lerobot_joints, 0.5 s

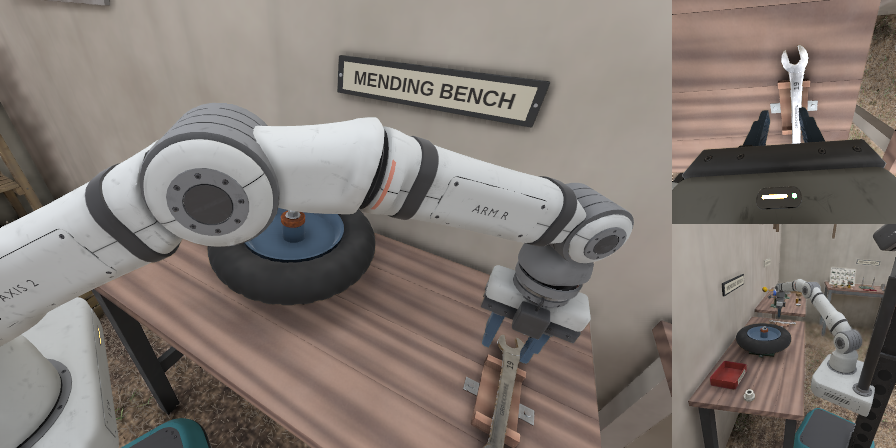R joints 29 56 50 0 74 126, 688 -351 98, 0 -1 -100, 42 -91 1, 42. Torso joints 401. Base. Camera 302 -420 507, 50 65 -58, 81 -58 4
{"j1.pos": 29.2, "j2.pos": 55.6, "j3.pos": 50.1, "j4.pos": -0.1, "j5.pos": 73.9, "j6.pos": 126.2, "grip.pos": 38, "t1.pos": 400.6, "forward.pos": 0.0, "left.pos": 0.0, "turn_left.pos": 0.0}

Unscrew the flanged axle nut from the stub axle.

{"j1.pos": 23.9, "j2.pos": 40.0, "j3.pos": 62.0, "j4.pos": 0.2, "j5.pos": 77.7, "j6.pos": 124.3, "grip.pos": 35, "t1.pos": 400.6, "forward.pos": -0.1, "left.pos": 0.0, "turn_left.pos": 0.0}
